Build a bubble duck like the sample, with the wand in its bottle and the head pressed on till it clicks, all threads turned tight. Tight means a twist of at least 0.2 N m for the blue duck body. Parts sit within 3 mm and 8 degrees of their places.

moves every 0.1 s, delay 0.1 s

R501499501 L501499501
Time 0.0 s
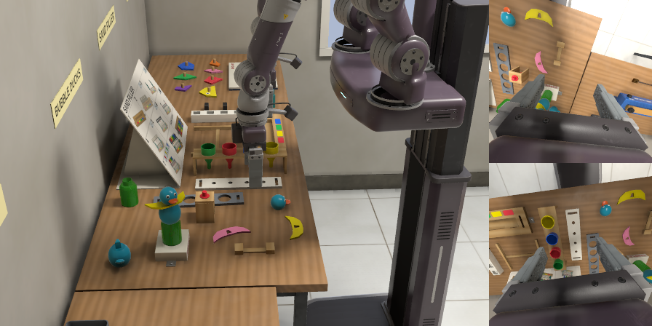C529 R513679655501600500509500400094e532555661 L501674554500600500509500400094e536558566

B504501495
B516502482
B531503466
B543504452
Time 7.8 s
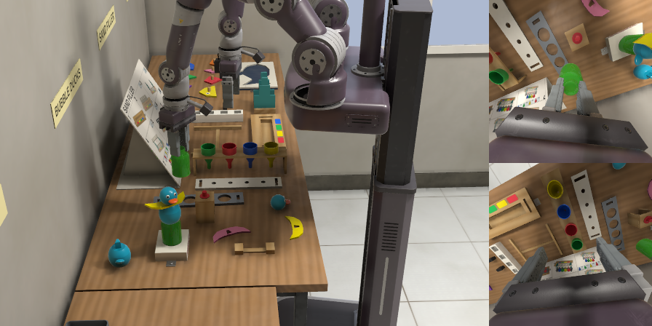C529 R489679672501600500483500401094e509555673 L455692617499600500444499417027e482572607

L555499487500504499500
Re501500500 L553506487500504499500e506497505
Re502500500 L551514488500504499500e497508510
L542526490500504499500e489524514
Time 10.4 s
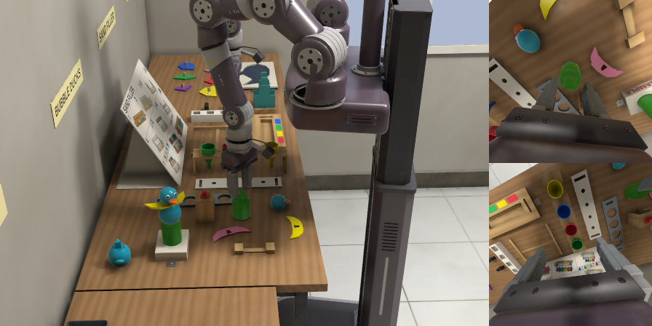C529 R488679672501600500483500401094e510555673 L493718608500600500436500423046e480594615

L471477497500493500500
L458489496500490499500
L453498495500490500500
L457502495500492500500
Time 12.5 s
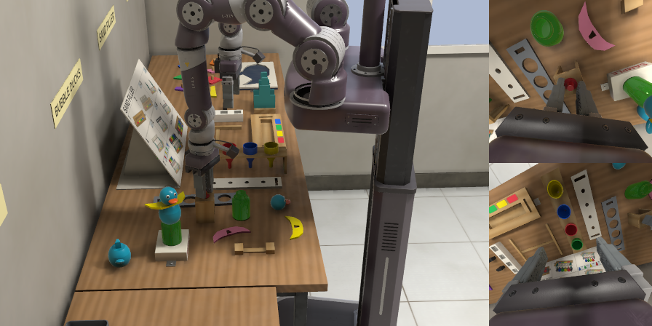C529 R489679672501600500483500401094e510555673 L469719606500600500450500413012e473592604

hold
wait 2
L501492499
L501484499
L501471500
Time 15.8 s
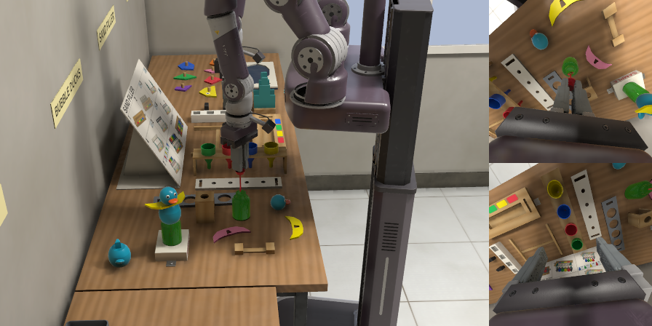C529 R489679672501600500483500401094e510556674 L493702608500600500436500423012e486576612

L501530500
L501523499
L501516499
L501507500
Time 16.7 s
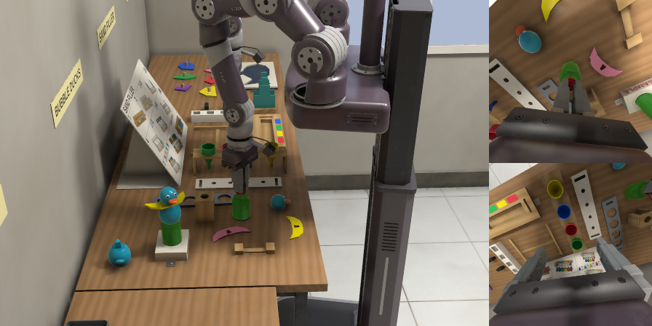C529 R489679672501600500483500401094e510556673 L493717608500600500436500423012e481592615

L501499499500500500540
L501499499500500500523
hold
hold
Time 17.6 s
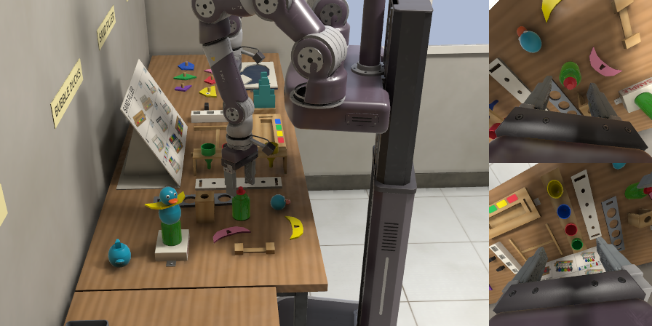C529 R488679672501600500483500401094e510556673 L493715608500600500436500423068e481591614

L494457496500495500500
L485454489500485500500
L475458482500474500500
L465469476500464500500
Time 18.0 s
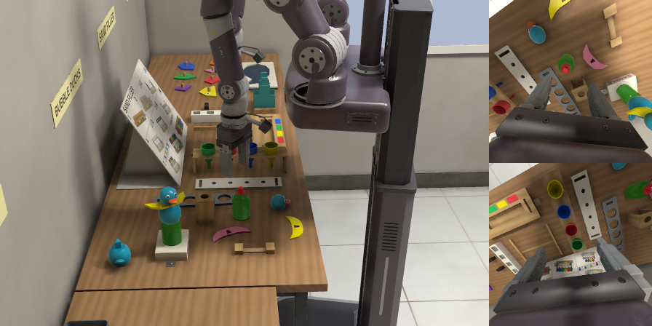C529 R489679672501600500483500401094e510556673 L489698605500600500447500415068e486574608

Re501500500 L459478472500457500500e492480465
L456485470500456500500e491490468
L455488471500457500500e493496470
L456490470500459500500e493500473
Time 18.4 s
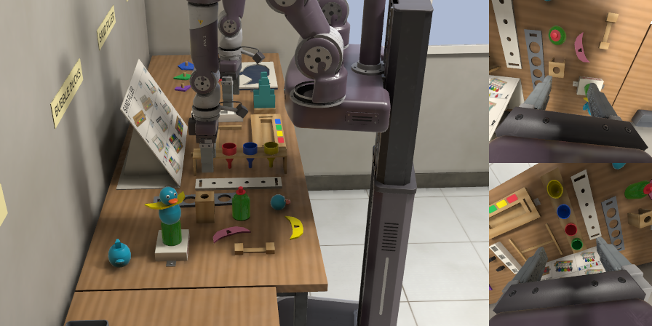C529 R488680672501600500483500401094e510556674 L471689594500600501503501400068e485564593

L456489468499460500500e492502476
L454489468499462500500e491504478
L454490469499464500500
L454492469499465501500
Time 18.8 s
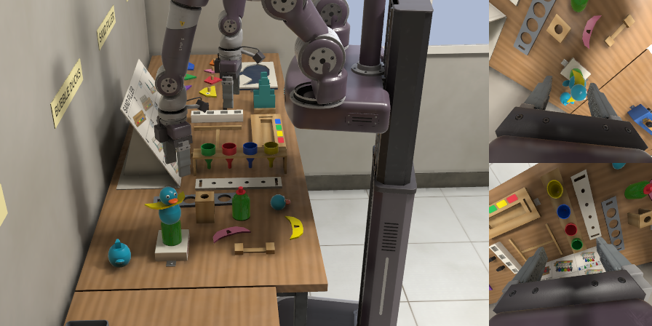C529 R489679672501600500483500401094e511556674 L452685581500600501556500417068e482564583

L454495468499465501500
L454502469499466501500
L455510469499466501500
L459522472499468501500
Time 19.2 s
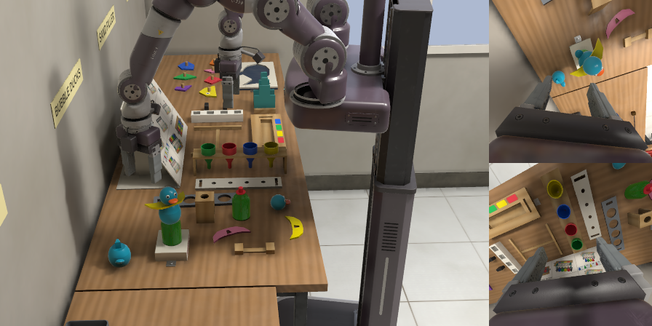C529 R489679672501600500483500401094e511556674 L433684568500600500589500455068e476570575

L465533477500470501500
L474543482500470501500
L482549488499471501500
L490552493499472501500
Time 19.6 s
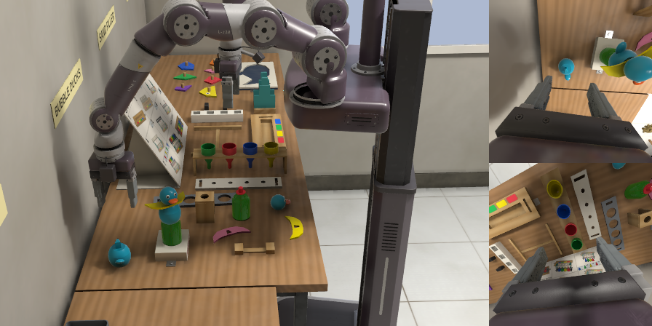C529 R488679672501600500483500401094e511556674 L420699559501600501600499497068e468589568

L496551497499474501500
L499540499499479501500
L500525500499486501500
L501512501500493501500
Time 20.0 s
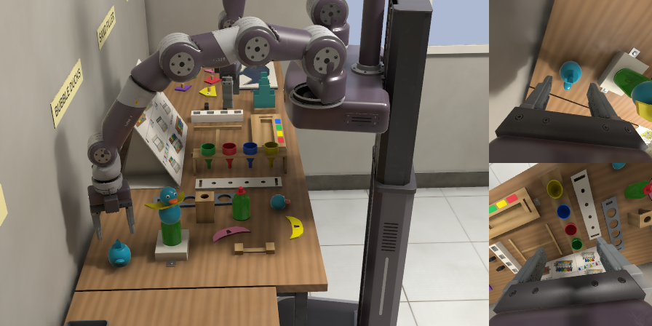C529 R488679672501600500483500401094e511556674 L417717557501600500595499530068e464608567

hold
L501500501500500501500
hold
L501499501500501501500
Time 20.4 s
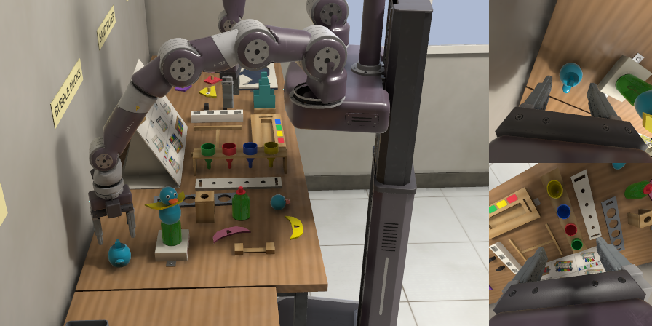C529 R489679672501600500483500401094e511556674 L417719557500600500594500534068e464611567

L502501501500506500500
L502505501499510500500
L502516501499508500500
L501526501
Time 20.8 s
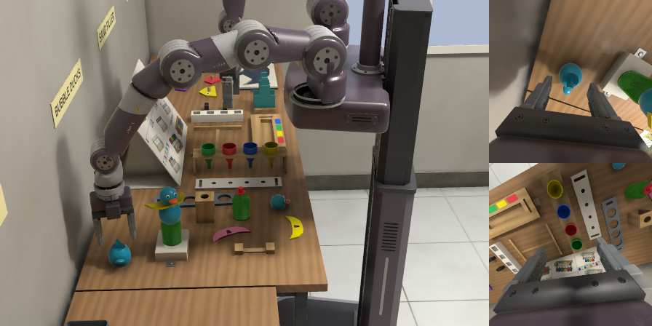C529 R489679672501600500483500401094e511556674 L417721557500600500597500525068e464612567

L501530501
L501526500
L502520500500500501500
L501513500
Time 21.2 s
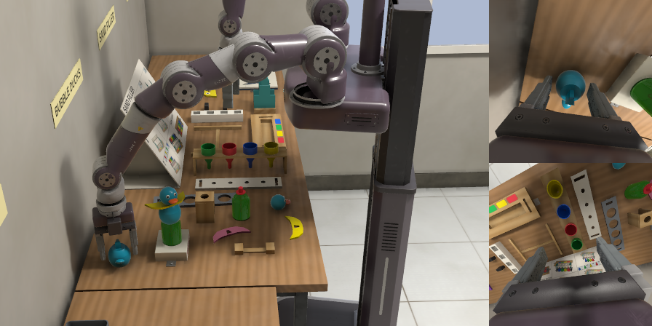C529 R488679672501600500483500401094e511556674 L418733557501600500597500524068e464624567

L501506501
hold
hold
hold
hold
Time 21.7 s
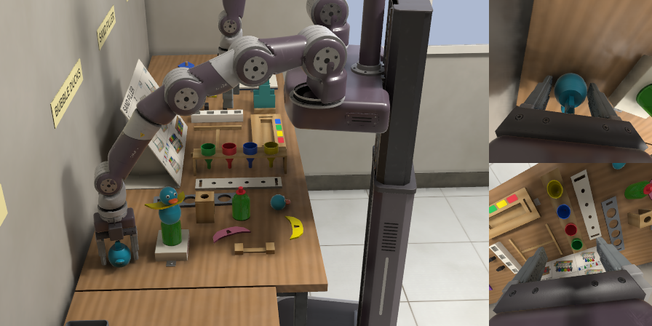C529 R488679672501600500483500401094e511556674 L417736558500600500597500524068e465628567

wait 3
L501498501500500500460
L501498501500500500460
L501498500500500500460
L501498500500500500490
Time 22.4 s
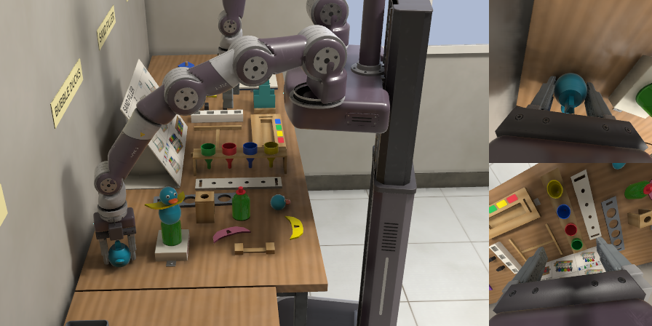C529 R488679672501600500483500401094e511556674 L417735558500600500597500524055e465628568

L501499500500500500490
L501499501500500500490
hold
hold
hold
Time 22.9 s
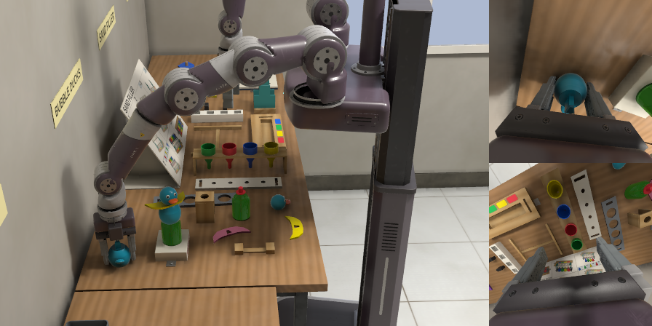C529 R488679672501600500483500401094e511556674 L417736558500600500597500524055e465628567

hold
L501490500
L501479500
L501463500
L502450501
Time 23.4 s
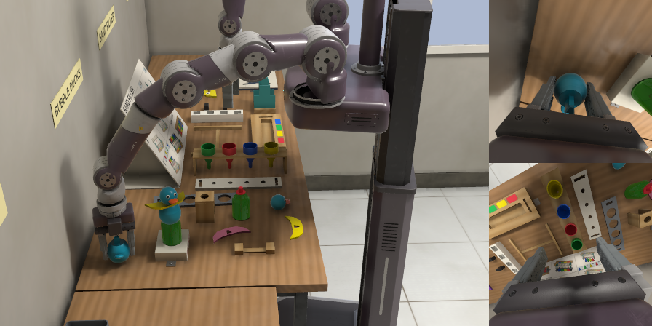C529 R488679672501600500483500401094e511556674 L417730557500600500597500524055e464624567

L502442501
L502441501
L501439501
L501440501
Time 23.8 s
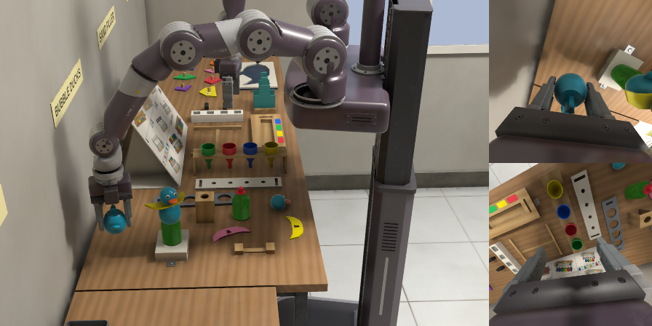C529 R489679672501600500483500401094e511556674 L418707558499600500597501524055e465602567

L501442500
L501445500
L501457501
L501471501
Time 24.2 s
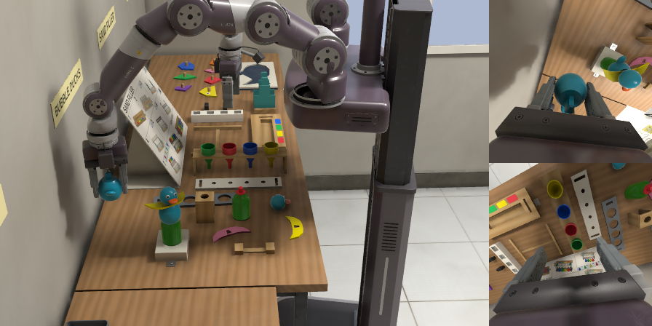C529 R489679672501600500483500401094e511556674 L418684557499600500597501524055e469584568

L501485501
L500494500
hold
hold
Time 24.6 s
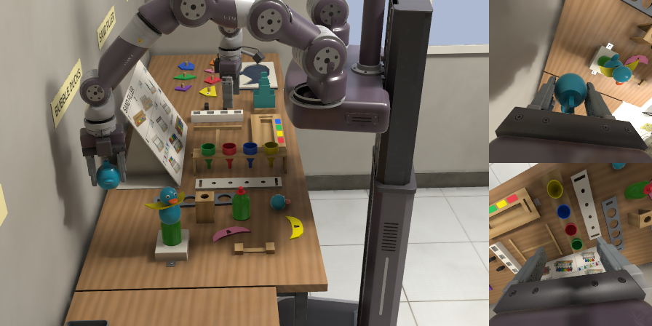C529 R488679672501600500483500401094e511556674 L418679558500600500597500524055e471579569

B499500500
B492499500
B479498499
B464496499
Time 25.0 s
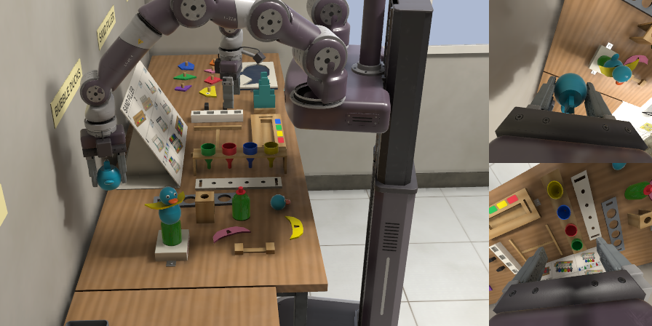C529 R490680672501600500483500401094e512556673 L419680557501600500597500524055e472579569

B452494499
B443493499
L503498501500500501500 B438493499
B439494498
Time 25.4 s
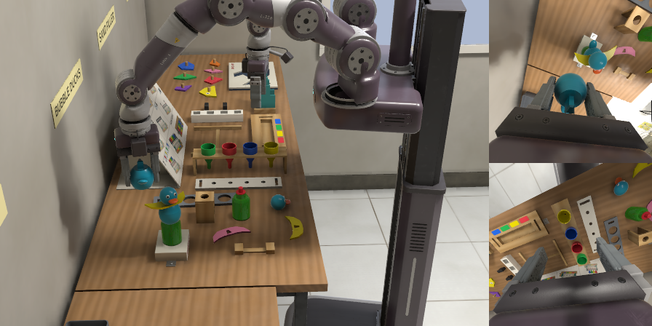C529 R512679671501600500483500401094e531555673 L441679557500600500597500523055e491578568

L499500501 B446494498
B454495499
B468496500
B483498500
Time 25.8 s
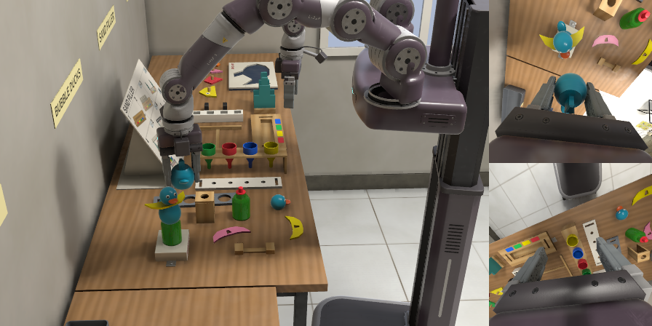C529 R534679670501600500483500402094e554556672 L462679556499600500597501523055e513579567

hold
hold
hold
hold
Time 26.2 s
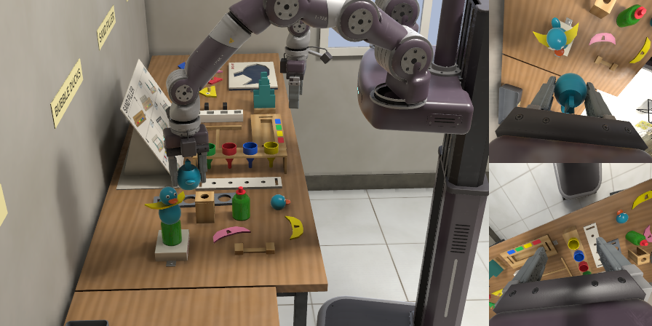C529 R535680670501600500483500402094e558556671 L464679556500600500597500523055e518579567

hold
hold
hold
hold
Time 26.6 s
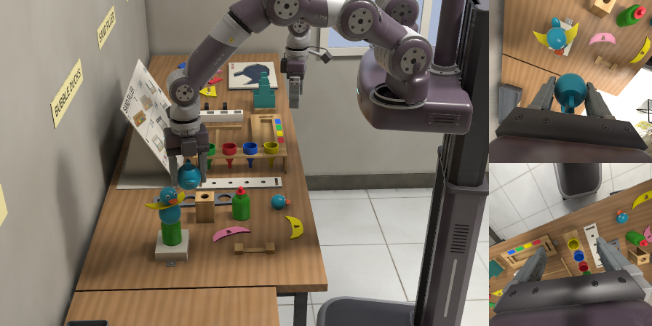C529 R536679670501600500483500402094e558556671 L465679556499600500597501523055e518579567

R500500501
R501499506 L502499501500498500500
R502499512 L504499502500496500500
R502499521 L505500505500494500500
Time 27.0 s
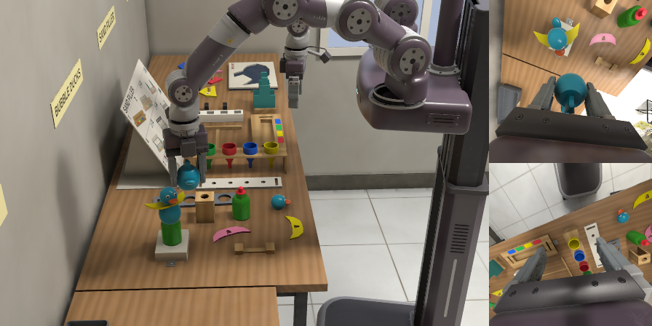C529 R536679671501600500483500402094e558556672 L464679556500600500597500525055e518579567

R502500527 L504501507500493500500
R502500525 L505503509500492500500
R502499518 L506504511500492500500
R501499509 L508505512500493500500
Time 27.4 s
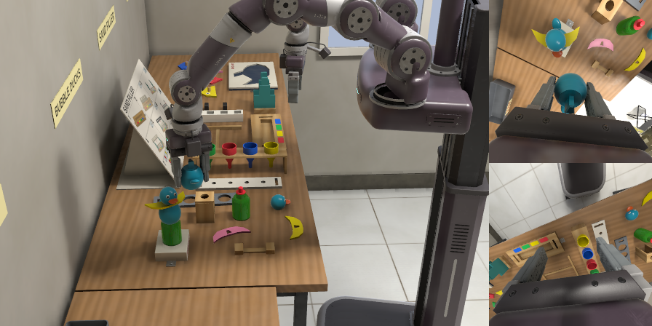C529 R536679681501600499483500402094e558556678 L466681559500600500594500535055e518578568

L509506514500494500500
L510507515500495500500
L510507516500495500500
L511507517500494500500
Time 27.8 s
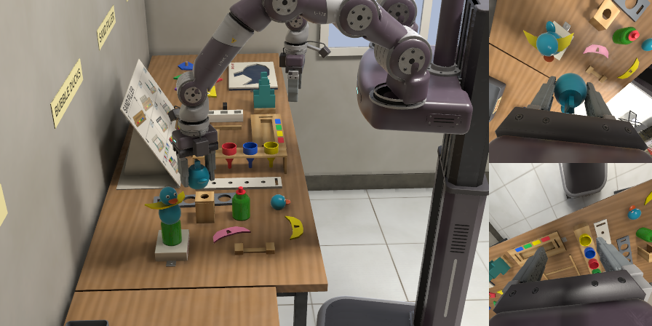C529 R536679682501600500483500402094e558556679 L469684565500600500590500543055e518578571

L511507517500494500500
L511507517500495500500
R502499500 L510507517500495500500
L510507517500495500500
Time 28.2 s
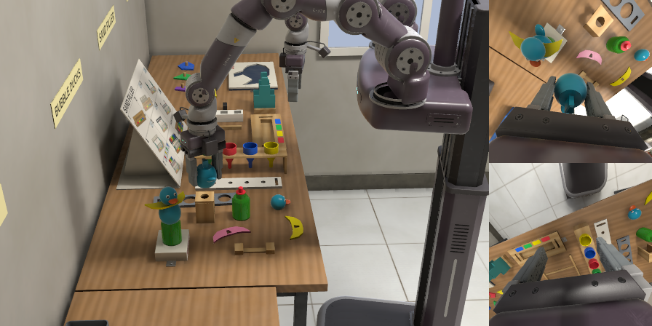C529 R536679682501600500483500402094e558556679 L473687572500600500587500550055e518577575

L510507516500495500500
L511508516500495500500
L511508517501495500500
L510508517501495500500
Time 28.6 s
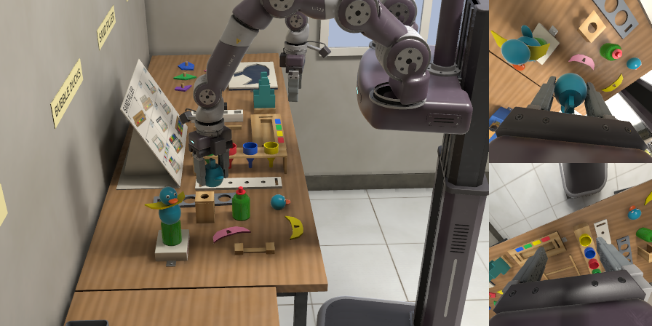C529 R536679682501600500483500402094e558556679 L477691579500600500583500556055e518578579

L511508516500495500500
L510507516500495500500
L510507517500496500500
L511508517500496500500
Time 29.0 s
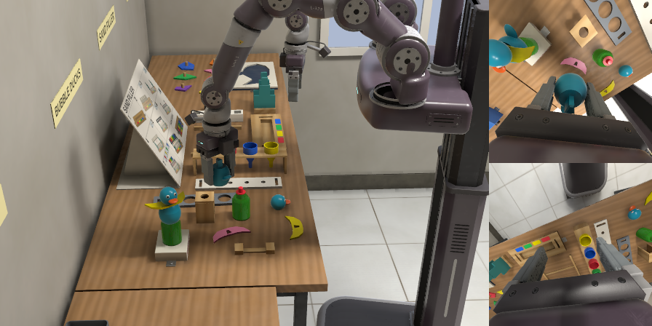C529 R536679682501600500483500402094e558556679 L481695586500600500578500562055e518579583

L511508516500496500500
L510507516500495501500
L510507516500495500500
L510507516500496500500
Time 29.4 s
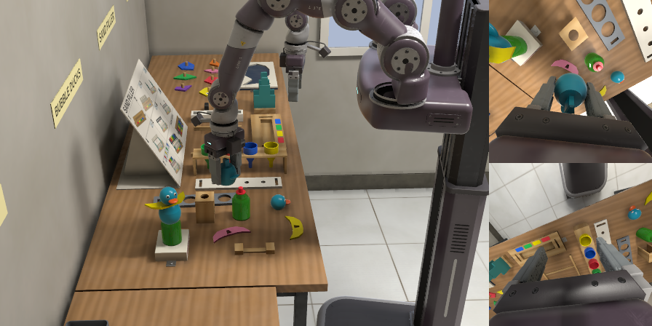C529 R536679682501600500483500402094e558556679 L485698593500600500574500567055e518580588

L510508516500496500500
L510508517501496500500
L511508516501496500500
L510507516500496500500
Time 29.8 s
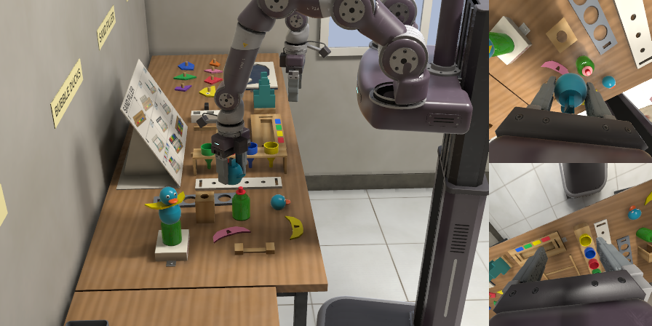C529 R536679682501600500483500402094e558556679 L488702600500600500570500571055e518582593

L509507514500495500500
L508506513500495500500
L507505511500494501500
L506503509500494501500
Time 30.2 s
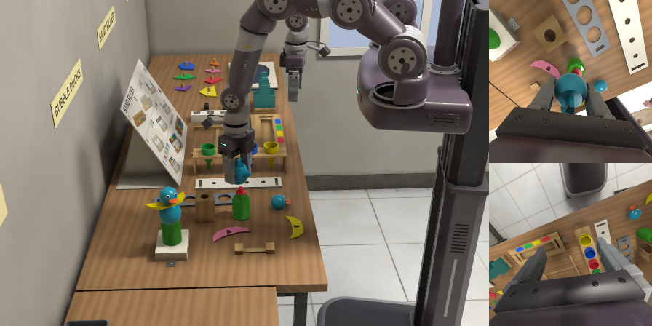C529 R536679682501600500483500402094e558556679 L492705606500600500565500576055e519584598

L505502507500494500500
L503501505500495500500
L502501502500496500500
hold
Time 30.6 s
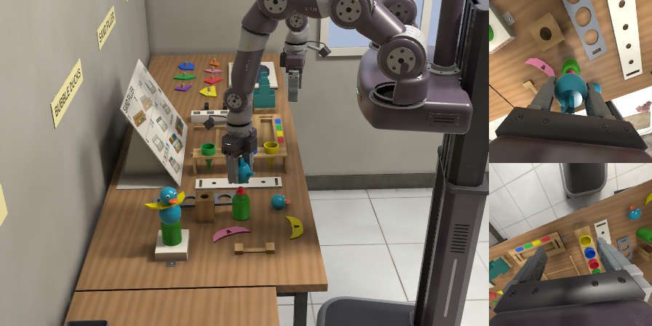C529 R536679682501600500483500402094e558556679 L493707608500600500558500581055e519585601

hold
L501499500
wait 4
L501500499
hold
hold
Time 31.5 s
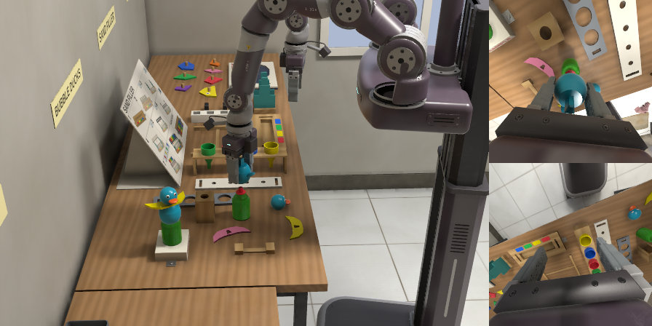C529 R536679682501600500483500402094e558556679 L493707608500600500558500582055e519585601

hold
L500512500
L499525501
L500525500
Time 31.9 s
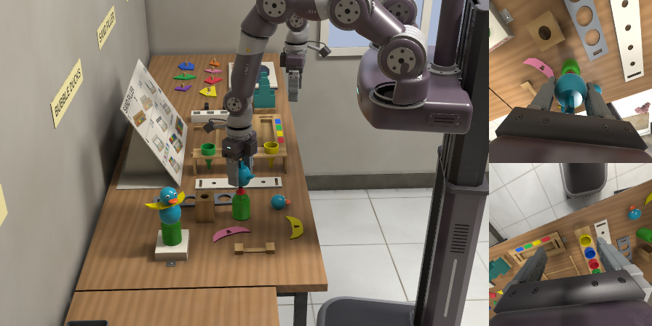C529 R536679682501600500483500402094e558556679 L493711608500600500558500582055e519587601

L500517500
L501508500
hold
hold
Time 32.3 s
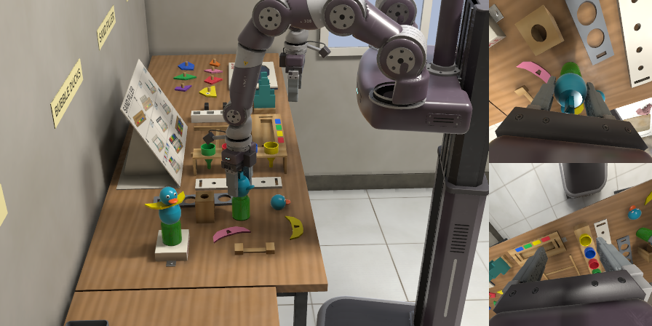C529 R536679682501600500483500402094e558556679 L493717609500600500558500582055e517595602

hold
R495499498500499504490 L501504500500507500500
R487499497501498508500 L501508500500517500500
R478500495501497513500 L501507500501534500500
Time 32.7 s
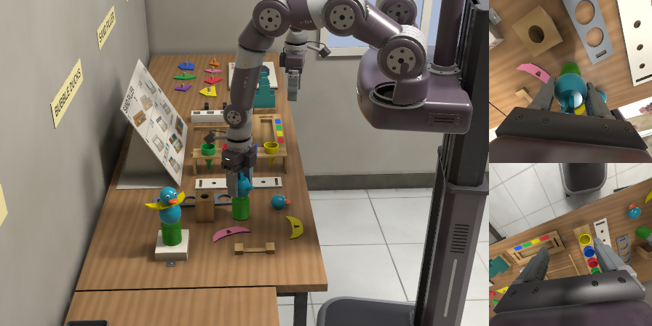C529 R535679682497600500484500401084e558556679 L493718609500600500563500578055e516595602

R472500493501496516500 L501505499501549500500
R469499491502495518500e497505494 L501506500500556500500
R468498490501495519500e496506493 L501506500500557500500
R469499489501496519500e495507494 L502506500500557500500
